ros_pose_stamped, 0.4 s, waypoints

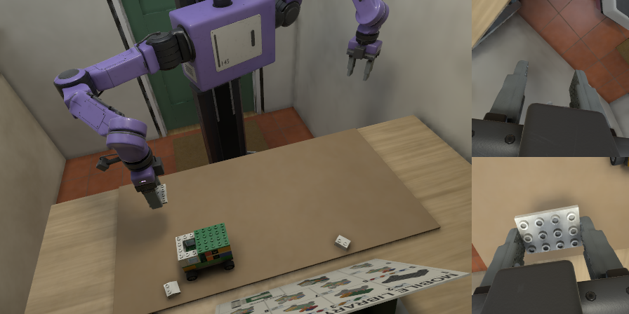R 440 -478 150, 0 0 -100, 95 -31 0, 63. L 396 328 175, 0 0 -100, -95 -30 0, 48. Base. Camera 989 -496 754, -63 31 -71, 53 84 -10
right_pose: {position: {x: 0.4396, y: -0.4780, z: 0.1499}, orientation: {x: -0.809, y: -0.588, z: 0.000, w: 0.000}}
right_gripper: {position: 0.0628}
left_pose: {position: {x: 0.3960, y: 0.3278, z: 0.1754}, orientation: {x: 0.807, y: -0.590, z: -0.001, w: 0.000}}
left_gripper: {position: 0.0485}
base: {forward: 0.0000, left: 0.0000, turn_left: 0.000}

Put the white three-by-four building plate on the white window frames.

right_pose: {position: {x: 0.4396, y: -0.4778, z: 0.1499}, orientation: {x: -0.809, y: -0.588, z: 0.000, w: 0.000}}
right_gripper: {position: 0.0529}
left_pose: {position: {x: 0.3959, y: 0.3281, z: 0.1754}, orientation: {x: 0.809, y: -0.588, z: 0.000, w: 0.002}}
base: {forward: 0.0344, left: -0.0002, turn_left: -0.008}
